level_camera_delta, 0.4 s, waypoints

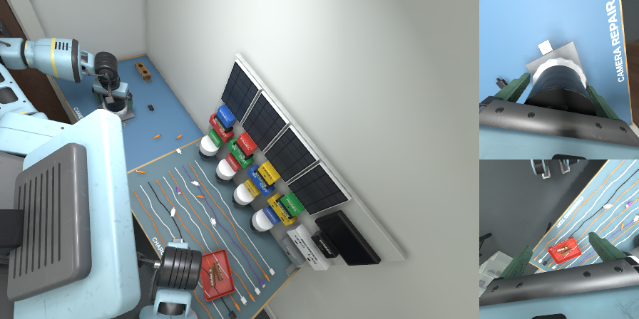R 45 690 14, 0 100 0, -2 0 100, 110. L -256 883 647, 0 100 1, -100 0 1, 108. Base. Camera 940, 28 84 45, 95 -32 0

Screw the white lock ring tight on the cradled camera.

L500461500500500500500 B500500500
